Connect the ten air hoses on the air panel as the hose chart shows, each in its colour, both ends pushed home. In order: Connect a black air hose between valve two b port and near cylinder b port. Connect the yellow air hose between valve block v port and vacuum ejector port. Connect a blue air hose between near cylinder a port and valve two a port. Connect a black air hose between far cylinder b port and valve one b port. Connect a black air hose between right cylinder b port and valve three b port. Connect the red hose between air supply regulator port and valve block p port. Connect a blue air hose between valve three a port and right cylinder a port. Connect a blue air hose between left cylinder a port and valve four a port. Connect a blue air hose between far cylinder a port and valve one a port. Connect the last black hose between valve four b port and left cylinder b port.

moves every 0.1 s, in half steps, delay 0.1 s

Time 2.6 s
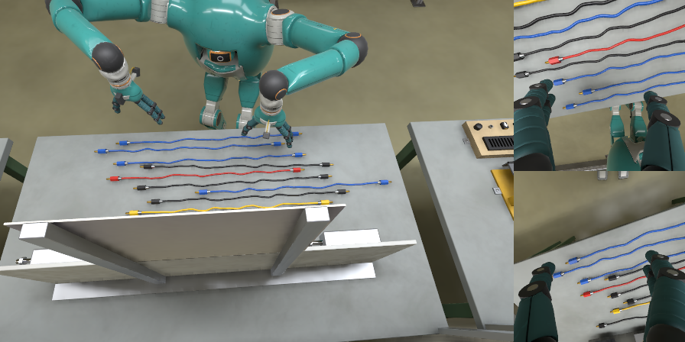C564 R409695395500600500598500480126t500425646i512574647m488574647e362642452 L514693376499600500402499520126t500575645i512426647m488426647e572647421

hold
R500494500 L500494500e501508496
R500478500e497498496 L500478502e502508491
R500460502498500500500e497490496 L500460502498500500500e501498492
R500446502e500480498 L500448500e497488492
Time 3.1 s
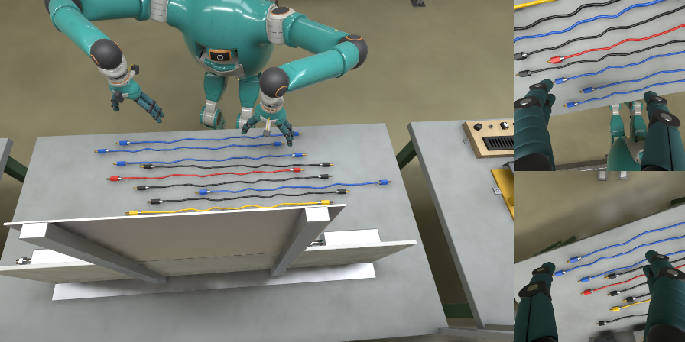C564 R409691395500600500598500480126t500425646i512574647m488574647e361642452 L514690376499600499402499520126t500575645i512426647m488426647e572648421

R500440502498500500500e504472499 L500440500498500500500e493482493
R500448500e504468501 L500448500e493476497
R498456500e507466503 L500458502e494474501
R500466500e507470503 L498466500e494476501
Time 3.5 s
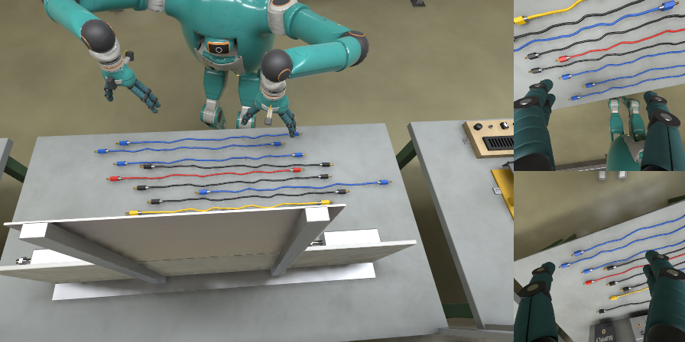C564 R409679396499600499598500480126t500425646i512574647m488574647e362636452 L514678376499600498402499520126t500575645i512426647m488426647e571644420

R500470500e507472503 L500468500e494478501
R500472498e509474502 L500472498502500500500e492480503
R500490498502500500500e509482502 L500490498e492486503
R500506498504500499500e506498499 L499506496502500500500e496504499
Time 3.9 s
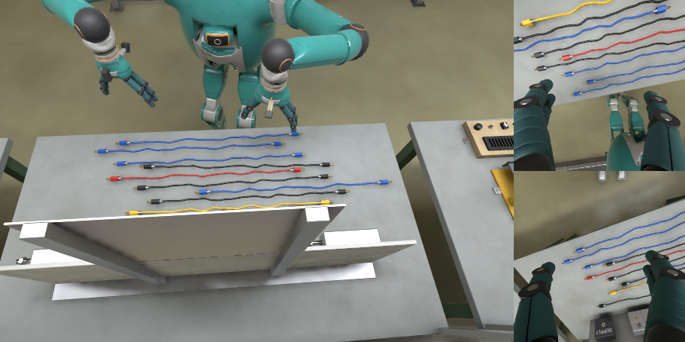C564 R410672396500600499598500480126t500425646i512574647m488574647e363630453 L514671376499600499402500520126t500575645i512426647m488426647e569639420

R500510498 L500510498e497510496
L500506500502500500500
hold
hold
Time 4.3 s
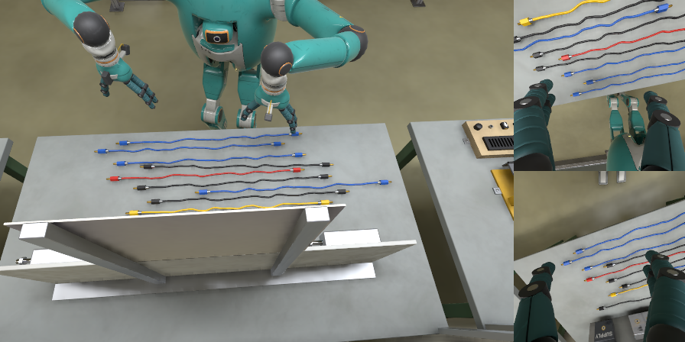C564 R409673395500600501598500480126t500425646i512574647m488574647e364630453 L514672375499600500402499520126t500575645i512426647m488426647e569640420

B501501501
B508505506
B518512514
B529519521
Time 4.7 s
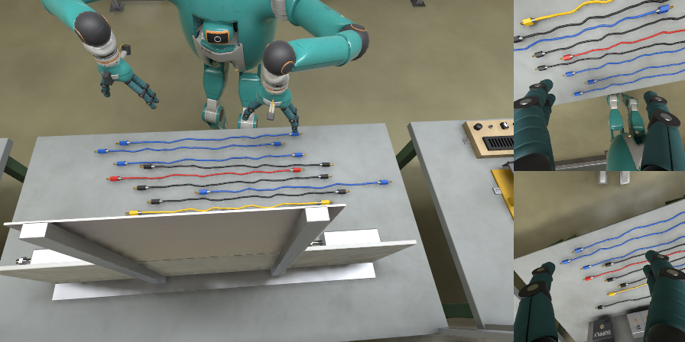C564 R411673393500600500598500481126t500425646i512574647m488574647e365629451 L516671375500600499402500519126t500575645i512426647m488426647e570640419

B538526528
B545530533
B549533537
B551535538
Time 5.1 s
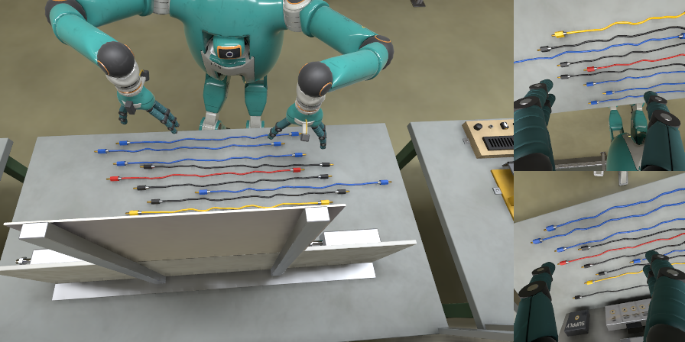C564 R431673368500600500600500490126t500425646i512574647m488574647e378629425 L537672359499600500401500510126t500575645i512426647m488426647e585640410

B551536539
B549534537
B545531534
B538526529
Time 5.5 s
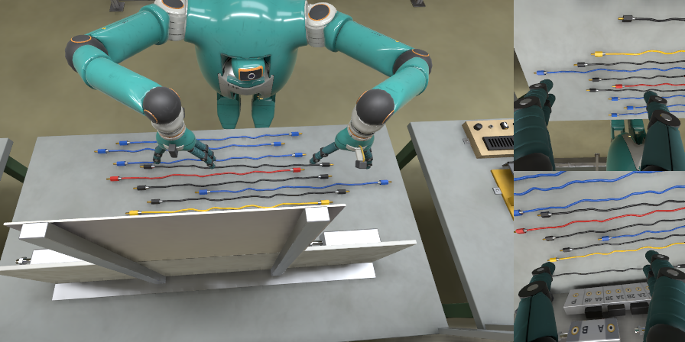C564 R460673339499600501600501502126t500425646i512574647m488574647e400629390 L567672343499600500400499499126t500575645i512426647m488426647e607640399

B530520523
B520513515
B510506507
hold
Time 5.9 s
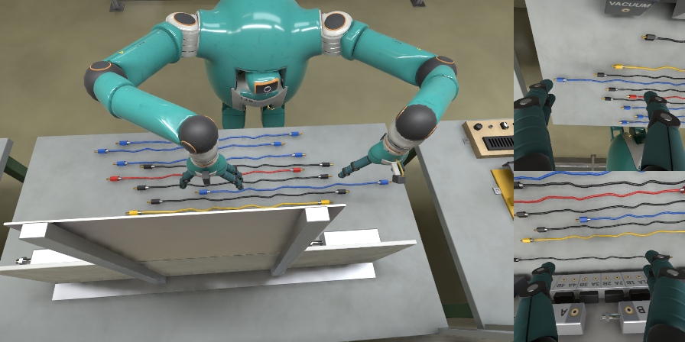C564 R477673325499600501600501508126t500425646i512574647m488574647e416629369 L583672335499600500400499492126t500575645i512426647m488426647e622640393

hold
hold
hold
hold
